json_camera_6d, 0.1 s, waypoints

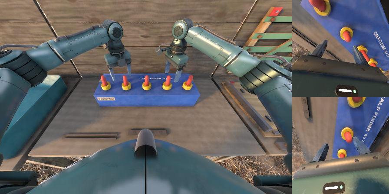R 138 -118 523, 0 67 75, -39 -69 61, 79. L -131 -117 528, -2 66 75, 83 -41 38, 80. Base. Head 0 48. Camera 556, 0 -67 -74
{"right": {"position": [0.138, -0.118, 0.523], "rotation": [-0.922, 0.288, -0.260, -0.388, -0.688, 0.613], "gripper": 0.079}, "left": {"position": [-0.131, -0.117, 0.528], "rotation": [-0.556, -0.632, 0.540, 0.831, -0.407, 0.379], "gripper": 0.080}, "base": [0.000, 0.000, 0.000], "head": [-0.001, 0.835]}

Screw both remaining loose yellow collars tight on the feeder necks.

{"right": {"position": [0.140, -0.107, 0.496], "rotation": [-0.934, 0.264, -0.240, -0.357, -0.693, 0.626], "gripper": 0.079}, "left": {"position": [-0.136, -0.105, 0.504], "rotation": [-0.561, -0.625, 0.543, 0.828, -0.414, 0.379], "gripper": 0.080}, "base": [-0.001, 0.000, 0.000], "head": [0.000, 0.833]}
